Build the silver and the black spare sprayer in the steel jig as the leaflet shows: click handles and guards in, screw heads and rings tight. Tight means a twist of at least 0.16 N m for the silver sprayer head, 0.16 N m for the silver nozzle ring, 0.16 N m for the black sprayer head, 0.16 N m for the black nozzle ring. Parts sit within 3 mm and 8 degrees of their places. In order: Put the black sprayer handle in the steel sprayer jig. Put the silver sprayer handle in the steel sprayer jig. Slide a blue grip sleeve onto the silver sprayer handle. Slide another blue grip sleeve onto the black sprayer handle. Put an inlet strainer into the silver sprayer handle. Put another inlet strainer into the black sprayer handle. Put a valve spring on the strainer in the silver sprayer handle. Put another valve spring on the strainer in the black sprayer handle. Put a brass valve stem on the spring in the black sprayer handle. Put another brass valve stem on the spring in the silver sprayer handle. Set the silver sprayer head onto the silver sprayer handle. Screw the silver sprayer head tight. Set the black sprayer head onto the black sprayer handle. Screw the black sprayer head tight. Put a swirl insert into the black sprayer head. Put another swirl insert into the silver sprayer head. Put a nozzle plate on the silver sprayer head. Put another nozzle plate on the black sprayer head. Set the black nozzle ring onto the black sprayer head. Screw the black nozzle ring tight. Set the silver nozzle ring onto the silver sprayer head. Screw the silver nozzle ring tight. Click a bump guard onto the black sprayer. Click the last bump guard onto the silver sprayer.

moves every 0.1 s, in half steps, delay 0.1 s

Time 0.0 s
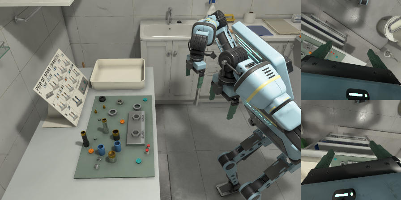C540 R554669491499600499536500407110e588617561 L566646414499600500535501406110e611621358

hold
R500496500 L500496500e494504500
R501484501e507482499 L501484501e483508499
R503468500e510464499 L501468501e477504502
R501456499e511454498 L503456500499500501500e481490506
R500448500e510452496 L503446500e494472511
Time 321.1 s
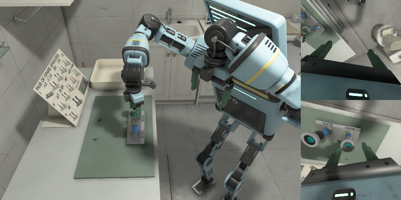C540 R482676440500600498543498410066e495605515 L545616395499600500566500425110e605598361

R527446456e507486466
R521464464e498502474
R512486478e497506481
R508498488
hold
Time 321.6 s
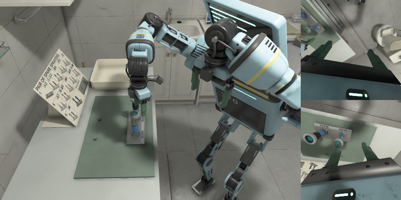C540 R488664430500600499543499410066e497602507 L545616395499600500566501425110e605598361

R501502499
hold
hold
hold
hold
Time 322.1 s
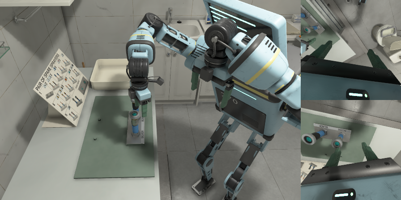C540 R488664430500600499543499410066e497602506 L545616395499600500566501425110e605598361

hold
hold
hold
hold
hold
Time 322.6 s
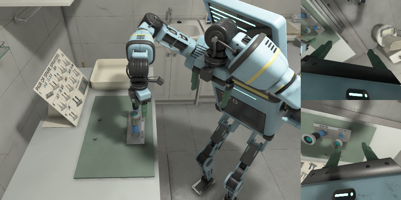C540 R488664430500600499543499410066e497602506 L545616395499600500566501425110e605598361

done
